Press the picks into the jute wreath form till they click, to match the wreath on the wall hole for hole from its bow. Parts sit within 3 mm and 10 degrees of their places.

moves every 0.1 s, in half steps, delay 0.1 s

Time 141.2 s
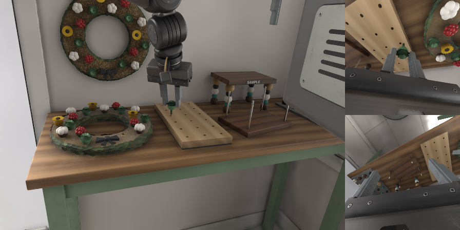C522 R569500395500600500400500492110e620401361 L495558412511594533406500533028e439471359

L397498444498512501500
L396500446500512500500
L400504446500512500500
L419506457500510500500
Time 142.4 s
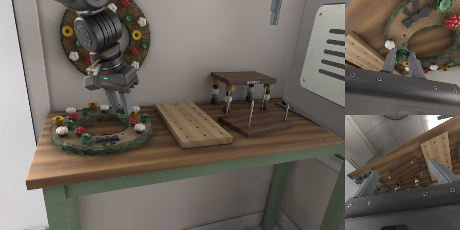C522 R569500395500600500400500492110e620401361 L468559397515594531410500544028e421472331

L501554497
L502550499
L500540500
L500536500
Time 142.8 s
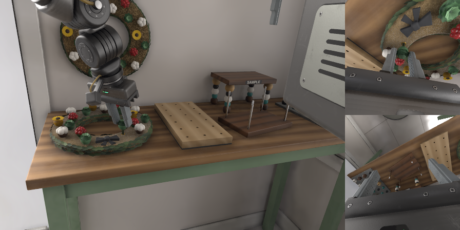C522 R569500395500600500400500492110e620401361 L468569397515594531410500544028e422477333

L499528498
L500516500
L499506498
L499496498
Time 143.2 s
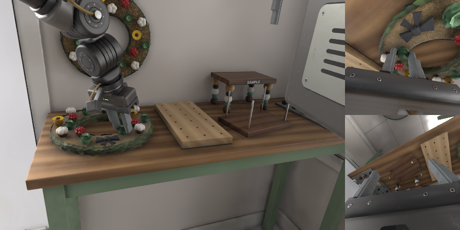C522 R569500394500600500400500492110e620400361 L468571397515594532410500544028e422478333

L499490498
hold
hold
hold
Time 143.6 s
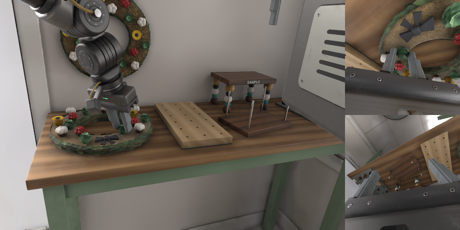C522 R569500395500600500400500492110e620401361 L468571397516594531410501544028e422478333

hold
L503498501
L502500499501500502510
L500500500501500502508
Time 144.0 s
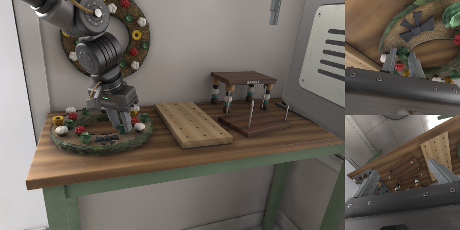C522 R569500395500600500400500492110e620401361 L468571397515594531410500544028e422478333

hold
hold
L501496497
L499476498
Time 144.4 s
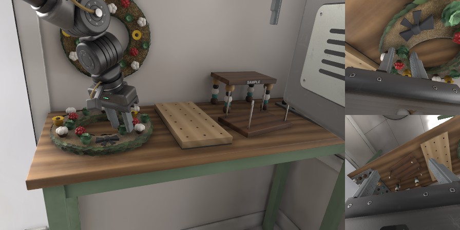C522 R569500395500600500400500492110e620401361 L468570397515594531410500544036e422478333

L498450496500500500530
L493428486e488466475
L487420469e483462457
L479410457
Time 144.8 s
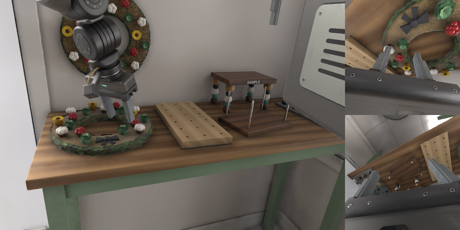C522 R569500395500600500400500492110e620400361 L466559395515594531410500544065e420472328

L475404450
L477408453
L481424460
L489454477
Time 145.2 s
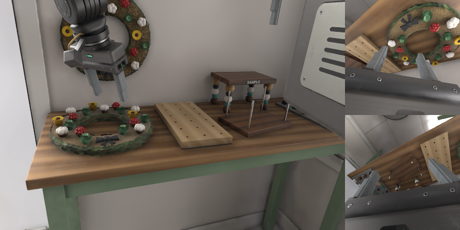C522 R569500395500600500400500492110e620400361 L462540385515594531410500544066e416468316

L496480491
hold
hold
hold
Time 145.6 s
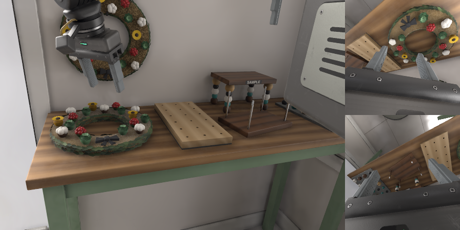C522 R569500395500600500400500492110e620400361 L461539385515594531410500544066e416467315

hold
hold
hold
hold
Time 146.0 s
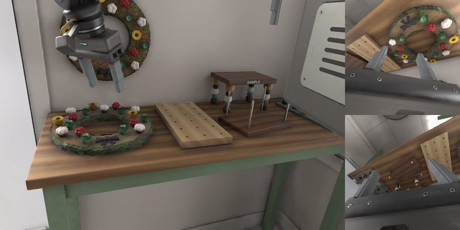C522 R569500395500600500400500492110e620400361 L461539385515594531410500544066e416467315

hold
hold
hold
hold
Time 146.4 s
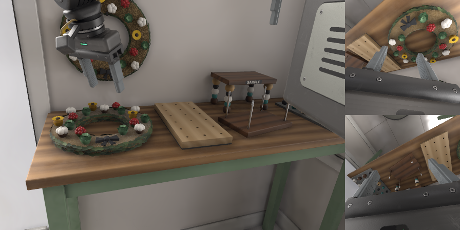C522 R569500395500600500400500492110e620400361 L461539385515594531410500544066e416467315

hold
hold
hold
hold
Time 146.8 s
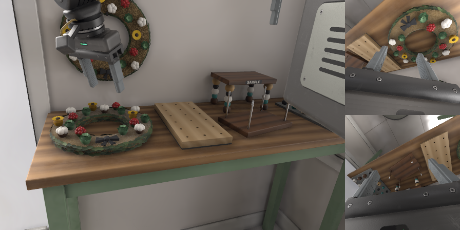C522 R569500395500600500400500492110e620400361 L461539385515594531410500544066e416467315

done
